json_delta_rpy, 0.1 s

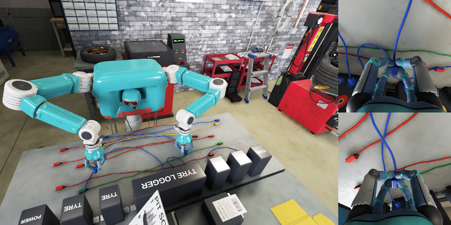R 438 -247 879, 10 -5 -99, 94 33 7, 13, tips 0 -11 120, 9 0 119, 0 15 122, -16 0 122. L 475 193 879, 13 2 -99, -83 55 -10, 13, tips 0 12 120, 10 0 119, 0 -15 122, -16 0 122. Base. Camera 1008 -126 1591, -74 30 -60, 34 94 6

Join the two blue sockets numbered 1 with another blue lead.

{"right": {"position": {"x": 9.6, "y": 10.9, "z": 0.7}, "rotation": {"roll": 0.0, "pitch": -0.1, "yaw": 3.8}, "grip": 0.00}, "left": {"position": {"x": 5.0, "y": -7.4, "z": -0.3}, "rotation": {"roll": -0.1, "pitch": -0.2, "yaw": -2.8}, "grip": 0.00}}
